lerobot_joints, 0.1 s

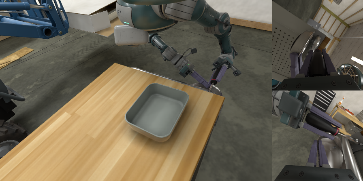R joints -21 -9 -80 81 20 -37 105, -100 270 843, -28 82 -50, 80 49 35, 5. L joints -64 -2 13 40 16 110 -36, -90 307 896, 92 40 0, -24 56 79, 32. Torso joints 593. Camera 419 609 1395, -30 -66 -69, -84 53 -14
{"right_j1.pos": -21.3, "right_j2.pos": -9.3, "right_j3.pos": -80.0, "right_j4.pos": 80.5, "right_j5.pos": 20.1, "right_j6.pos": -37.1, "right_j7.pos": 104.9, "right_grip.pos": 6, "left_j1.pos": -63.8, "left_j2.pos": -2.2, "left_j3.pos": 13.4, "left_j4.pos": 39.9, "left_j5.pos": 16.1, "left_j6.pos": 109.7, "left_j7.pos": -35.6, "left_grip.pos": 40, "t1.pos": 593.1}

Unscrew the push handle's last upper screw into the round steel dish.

{"right_j1.pos": -21.3, "right_j2.pos": -9.3, "right_j3.pos": -80.1, "right_j4.pos": 80.5, "right_j5.pos": 20.1, "right_j6.pos": -36.9, "right_j7.pos": 104.8, "right_grip.pos": 1, "left_j1.pos": -64.3, "left_j2.pos": -4.4, "left_j3.pos": 19.7, "left_j4.pos": 41.6, "left_j5.pos": 10.8, "left_j6.pos": 108.1, "left_j7.pos": -64.3, "left_grip.pos": 0, "t1.pos": 593.2}
